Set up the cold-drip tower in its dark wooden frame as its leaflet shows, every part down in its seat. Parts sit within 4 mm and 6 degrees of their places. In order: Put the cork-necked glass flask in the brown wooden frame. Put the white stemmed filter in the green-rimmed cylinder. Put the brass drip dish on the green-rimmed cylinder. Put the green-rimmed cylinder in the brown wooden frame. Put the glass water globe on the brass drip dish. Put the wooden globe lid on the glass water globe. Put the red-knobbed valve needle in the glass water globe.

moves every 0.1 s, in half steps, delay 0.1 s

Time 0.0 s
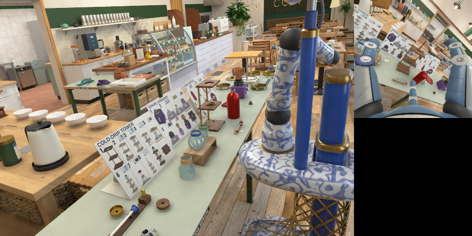C522 R619570584411507545545493589142t500418647i571541647m429541647e612535514

hold
B499502500
B497507501
B495513502
B492520503
B490526504
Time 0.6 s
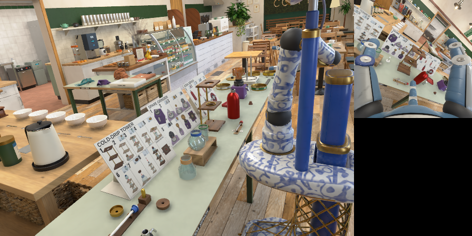C522 R618570580411507545544493589142t500418647i571541647m429541647e611535511

B487531505
B486535506
B485539506
B484540507
B483540507
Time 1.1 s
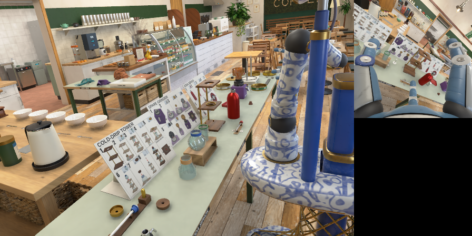C522 R614570559410507543542493590142t500418647i571541647m429541647e609535488

B484539506
B485538505
B487534505
B488530505
B490524504
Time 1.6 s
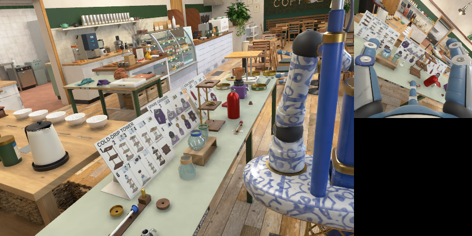C522 R611570540409507541541493591142t500418647i571541647m429541647e608535471

B493518503
B496510502
hold
hold
hold
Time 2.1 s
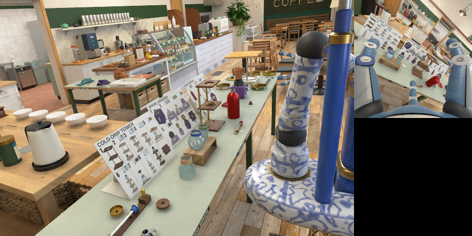C522 R611570534409507541540493591142t500418647i571541647m429541647e607535463

hold
hold
hold
hold
Re490496514
Re486496522
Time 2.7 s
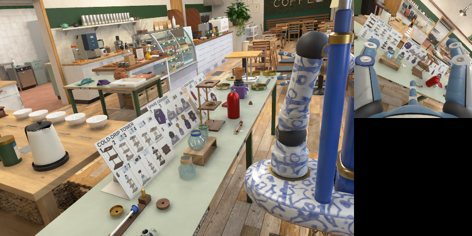C522 R610570534409507541540493591142t500418647i571541647m429541647e606535464

R494504509498500497500t500505500i496498500m504498500
R484514523496498491500t500510500i491495500m509495500
R468526538492498484500t500512500i490494500m510494500
R450540551486498476500t500510500i491495500m509495500
R433548547484498470500t500507500i491495500m509495500
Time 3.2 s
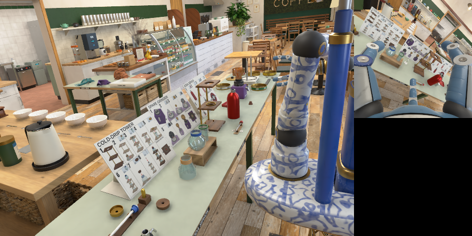C522 R604576541410520538538494592123t500431647i560535647m440535647e605534465

R416552537482496466500t500505500i491495500m509495500
R406552522482496466500t500505500i491495500m509495500
R401552504480496467500t500506500i491495500m509495500
R400550490483496471500t500507500i491494500m509494500e474510457
R398550482484494472500t500508500i492495500m508495500e456508467
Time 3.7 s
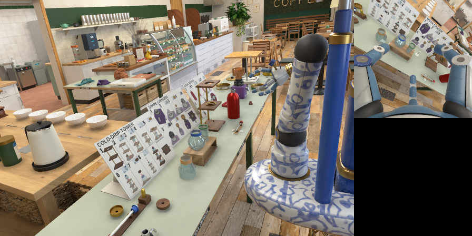C522 R583589546417547529532499595100t500439647i548528647m452528647e603536457

R398550474485494474500t500508500i496498500m504498500e454510471
R399548469484494477500t500508500i497499500m503499500e461510471
R402548465485494478500t500498500i497498500m503499500e472510476
R402550465487492480500t500505500i487492498m513492498e476508482
R403552464487492480500t500501500i500499500m500499500
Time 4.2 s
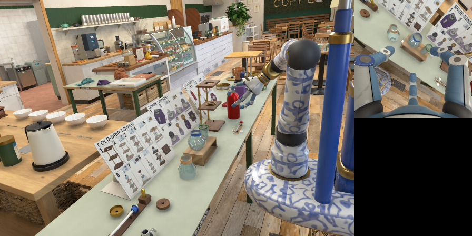C522 R555603537429569515526505596080t500447647i539523647m461523647e593539449

R405554463488490482500t500504500m498501500
R405554463488490482500t500502499
R406556464487490485500i503502500
R408562468487490485500
R412566473489488483500
